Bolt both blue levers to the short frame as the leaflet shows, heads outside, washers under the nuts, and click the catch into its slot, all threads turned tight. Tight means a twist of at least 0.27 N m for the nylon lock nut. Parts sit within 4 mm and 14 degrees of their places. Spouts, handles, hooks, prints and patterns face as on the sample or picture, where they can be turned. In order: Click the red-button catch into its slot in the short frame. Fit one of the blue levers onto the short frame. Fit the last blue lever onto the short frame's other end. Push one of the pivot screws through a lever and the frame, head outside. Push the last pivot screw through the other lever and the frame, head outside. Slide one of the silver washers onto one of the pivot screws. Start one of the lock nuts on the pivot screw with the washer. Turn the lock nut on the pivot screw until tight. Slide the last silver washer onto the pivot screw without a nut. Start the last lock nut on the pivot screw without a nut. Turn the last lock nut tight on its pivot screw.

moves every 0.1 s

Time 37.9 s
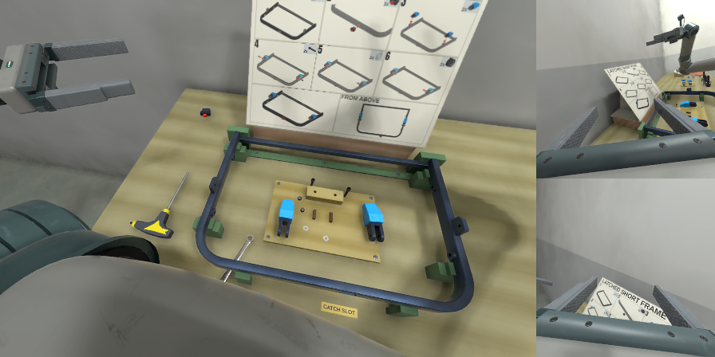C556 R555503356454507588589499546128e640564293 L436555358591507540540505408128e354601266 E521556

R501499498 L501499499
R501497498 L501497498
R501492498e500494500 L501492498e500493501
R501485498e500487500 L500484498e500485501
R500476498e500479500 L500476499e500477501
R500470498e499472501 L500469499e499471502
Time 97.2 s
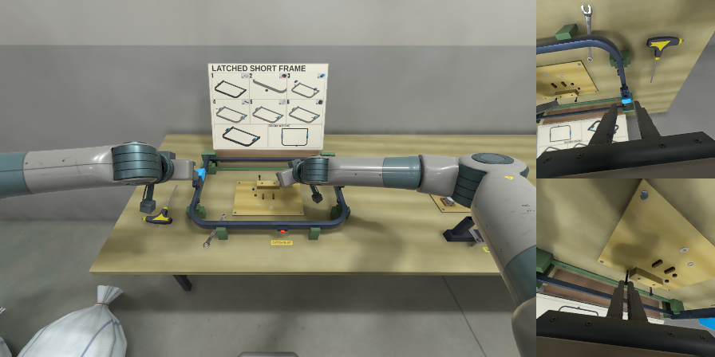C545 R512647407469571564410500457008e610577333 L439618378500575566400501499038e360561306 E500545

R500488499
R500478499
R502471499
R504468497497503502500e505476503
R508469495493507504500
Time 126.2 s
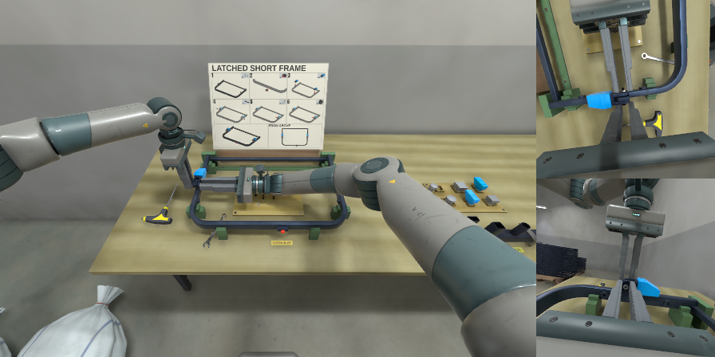C545 R443636385400500499499500600016e565588341 L433638386500600500501500400014e377559323 E500545

R506499498 L501499499
R512499499501501498500 L502499499
R518498500501502496500
R522497502501505490500 L503499499
R522497503502508484500
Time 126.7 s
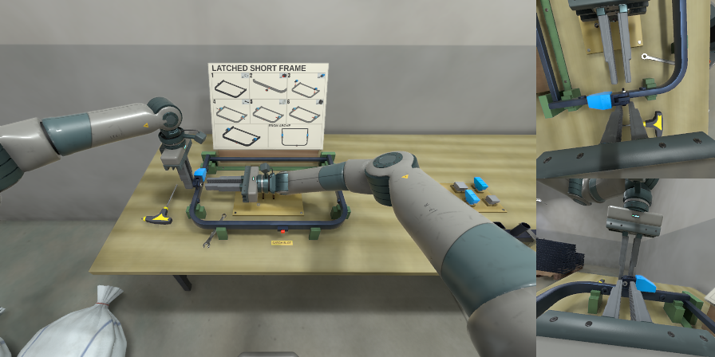C545 R448636386400507503503499600016e571585341 L434638386500600500501500400014e377559323 E500545

R522496504502511478500
R522496505502512475500 L502498499500500500485
R522495505502513473500
R523495505503513473500
R524495504503513473500
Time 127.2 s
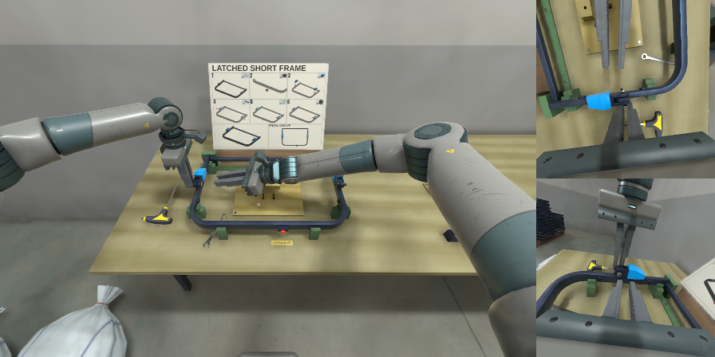C545 R457635389411541522520491598016e585568343 L434638386500600500501500400008e377559323 E500545

R524496504502513473500
R525496504502513472500e494458505
R524496504502511472500e481448507 Le503503502
R524498502502506473500e469435507
R523503501500498474500e456428505
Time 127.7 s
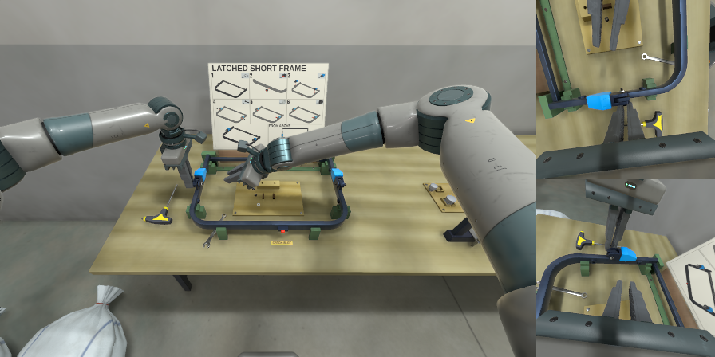C545 R467633391438570535528477593016e584551345 L434638386500600500501500400008e377559323 E500545

R522506500498492477500e456433501
R520506501497489480500e464456500
R518506500496488482500e479483500
R518508497495485482500
R519510495494483480500 L502499499
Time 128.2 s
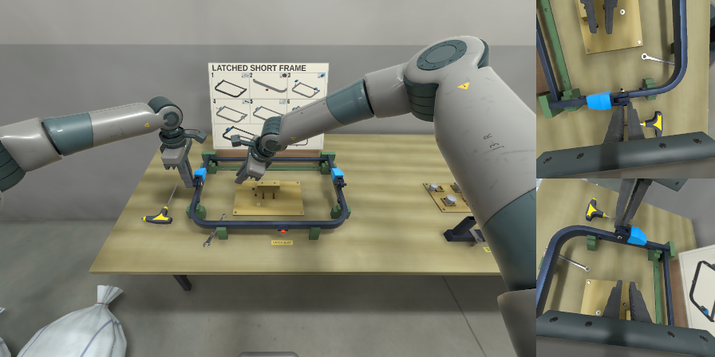C545 R475637392456587523504477597016e572533345 L434638386500600500501500400008e377559323 E500545

R521511495493481479500
R521511495494481478500
R522511496494480478500
R523510497494480478500
R522510498494482479500
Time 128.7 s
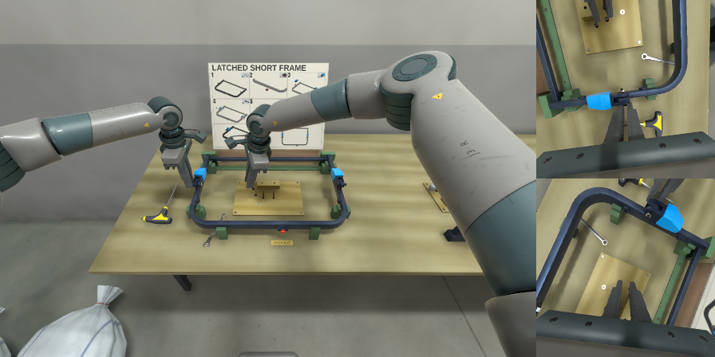C545 R484642391483598505471490595016e564538346 L434638386500600500501500400008e377559323 E500545

R520512498495484480500
R516514499496488485500
R511513499498492490500
R506509499499496495500
hold
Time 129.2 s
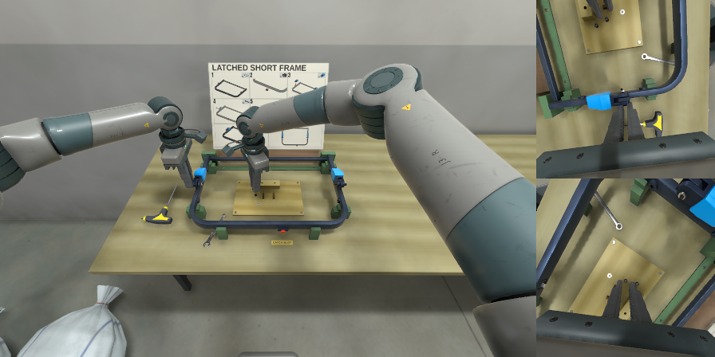C545 R489647390500600499457500590016e554543346 L434638386500600500501500400008e377559323 E500545

hold
hold
R502503499
R502507499
R502514499
R501519499501500500500
